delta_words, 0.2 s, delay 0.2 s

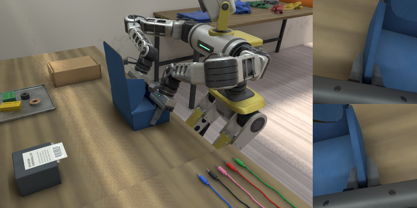R -116 580 1057, -44 87 -23, -47 0 88, 10. L -8 582 854, -41 88 -21, -47 -1 88, 9. Base. Camera 607, 1 51 86, 100 -1 0

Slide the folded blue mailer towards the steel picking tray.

R left 2 down 18 ccw 1 close 2 L left 1 down 6 near 2 tipnear 1 ccw 1 tipleft 1 close 2 B500500500
